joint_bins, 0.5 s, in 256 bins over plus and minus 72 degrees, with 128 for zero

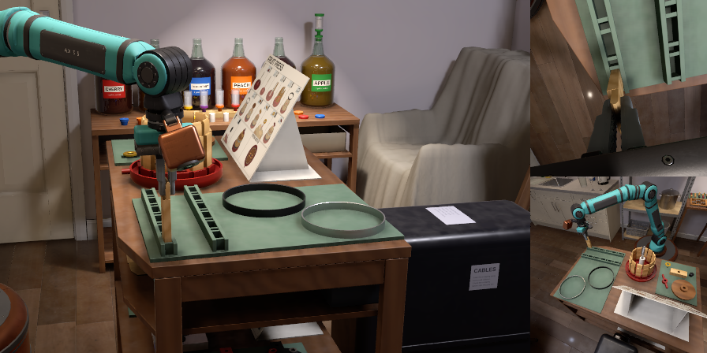R joints 55 20 76 0 83 43, 523 -655 137, 0 0 -100, 99 -13 0, 7. Camera 155 -1996 594, 37 88 -30, 92 -39 1

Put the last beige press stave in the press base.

123 124 125 129 135 118 0
